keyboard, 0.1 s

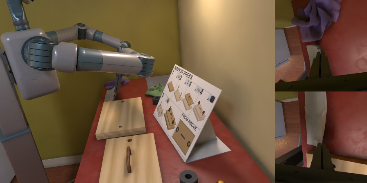R -207 487 1304, -35 94 -2, 93 34 -11, 2. L -216 487 1532, -35 94 -1, 94 35 4, 2. Base. Camera 565, -5 36 93, 99 14 0

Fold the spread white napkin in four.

R> d6 f6 e1 j1 x2 L> d6 f6 j1 x2
